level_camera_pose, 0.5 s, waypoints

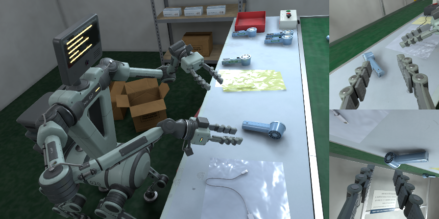R 139 654 693, 88 44 17, -18 -3 98, 38. L 104 572 917, 50 30 -81, -85 2 -52, 50. Camera 745, -9 59 80, 99 15 0
R535663423588544517482497598038 L526643479550530419415502448050

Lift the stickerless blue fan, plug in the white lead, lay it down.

R534668402578547540455500589038 L546664461573537442435511425050
